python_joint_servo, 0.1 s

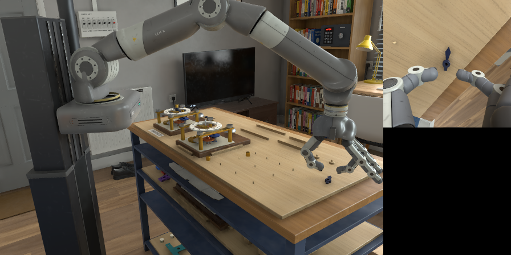R joints 6 63 -8 63 -9 64 -4, 754 -125 51, 0 0 -100, 88 -47 0, 33, tips 0 -29 158, 30 125 157, 0 27 160, -30 122 159. Torso joints 835. Base. Camera 357 -942 461, -1 95 -30, 100 -1 -5
arm.servo_j([0.108, 1.097, -0.137, 1.098, -0.149, 1.119, -0.076])
arm.gripper.move(0.033)
arm.move_thumb(0.000, -0.029, 0.158)
arm.move_index(0.030, 0.125, 0.157)
arm.move_middle(0.000, 0.027, 0.160)
arm.move_ring(-0.030, 0.122, 0.159)
torso.move(0.835)
base.move(0.000, 0.000, 0.000)

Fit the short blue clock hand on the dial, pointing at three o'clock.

arm.servo_j([0.107, 1.107, -0.136, 1.092, -0.147, 1.113, -0.073])
arm.gripper.move(0.031)
arm.move_thumb(0.000, -0.027, 0.158)
arm.move_middle(0.000, 0.025, 0.160)
arm.move_ring(-0.030, 0.125, 0.156)
